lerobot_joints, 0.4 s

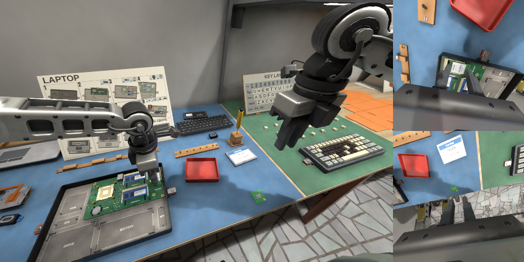R joints 95 78 -68 132 -71 109 58, 290 -290 196, 0 0 -100, 0 -100 0, 20. L joints 99 17 -110 97 -83 72 -11, 415 25 36, 0 0 -100, -100 -1 0, 37. Torso joints 300. Base. Head -17 39. Camera 122 -25 423, 74 -23 -63, -29 -96 0
{"right_j1.pos": 94.6, "right_j2.pos": 78.0, "right_j3.pos": -67.9, "right_j4.pos": 132.4, "right_j5.pos": -70.7, "right_j6.pos": 108.7, "right_j7.pos": 58.0, "right_grip.pos": 18, "left_j1.pos": 98.9, "left_j2.pos": 16.6, "left_j3.pos": -109.6, "left_j4.pos": 97.0, "left_j5.pos": -83.2, "left_j6.pos": 72.2, "left_j7.pos": -11.3, "left_grip.pos": 33, "t1.pos": 300.4, "forward.pos": 0.0, "left.pos": 0.0, "turn_left.pos": 0.0, "pan.pos": -17.1, "tilt.pos": 38.9}

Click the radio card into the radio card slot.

{"right_j1.pos": 94.5, "right_j2.pos": 78.0, "right_j3.pos": -68.0, "right_j4.pos": 132.5, "right_j5.pos": -70.9, "right_j6.pos": 108.5, "right_j7.pos": 57.9, "right_grip.pos": 18, "left_j1.pos": 100.5, "left_j2.pos": 17.5, "left_j3.pos": -111.0, "left_j4.pos": 105.8, "left_j5.pos": -84.7, "left_j6.pos": 70.2, "left_j7.pos": -4.2, "left_grip.pos": 33, "t1.pos": 301.2, "forward.pos": 0.1, "left.pos": 0.0, "turn_left.pos": 0.0, "pan.pos": -17.0, "tilt.pos": 38.9}
